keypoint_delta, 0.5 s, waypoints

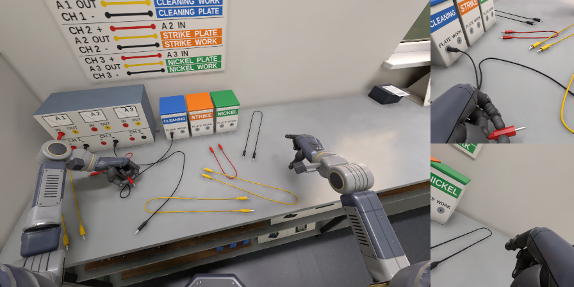R 276 475 422, -15 87 47, 0 -48 88, 72, tips 15 -12 123, 16 105 124, 6 44 74, -10 40 66, -21 39 60. L -309 555 340, 38 88 -31, -63 0 -78, 1, tips 17 -35 106, 18 -56 108, 6 -44 63, -10 -42 57, -22 -41 52. Base. Head 0 46. Camera 583, 0 72 70, 100 0 0

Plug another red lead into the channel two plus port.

R500500500500498504500503496t500500500i500500500m500500501r500500501l500500500 L484419449524500529509501527t500497499i500503498m500500503r500500502l500500502 B500500500 E500500
